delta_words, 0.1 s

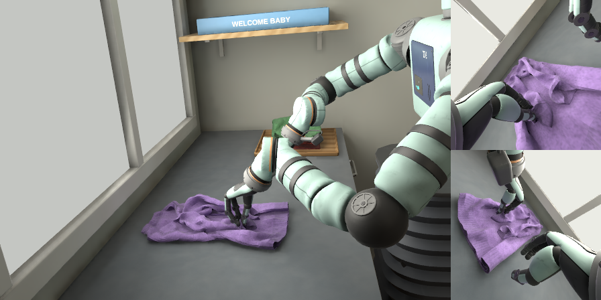R 96 435 988, 0 100 0, -100 0 -8, 31, tips 12 17 105, 18 61 105, 4 62 106. L -3 474 859, 0 100 0, 92 0 -40, 0, tips 12 -33 106, 18 -45 106, 4 -44 106. Base. Camera 1290, -3 32 95, 100 9 0

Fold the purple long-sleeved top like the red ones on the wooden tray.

R right 6 down 3 away 4 tipaway 0 open 1t500500500i500500501m500500500 L right 3 down 9 away 7 ccw 2t503474489i498517493m500508496 B500500500
